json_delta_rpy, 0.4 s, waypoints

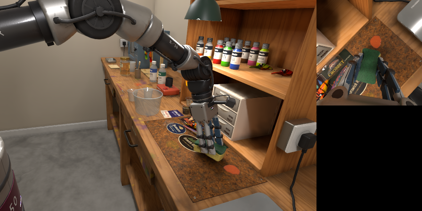R 720 64 58, 25 -21 -94, -85 -52 -10, 45. Camera 338 -399 432, 33 85 -40, 94 -34 6

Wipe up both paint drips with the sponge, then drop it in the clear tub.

{"arm": {"position": {"x": 8.8, "y": -11.3, "z": -4.0}, "rotation": {"roll": -0.4, "pitch": -0.2, "yaw": 0.5}, "grip": 0.36}}
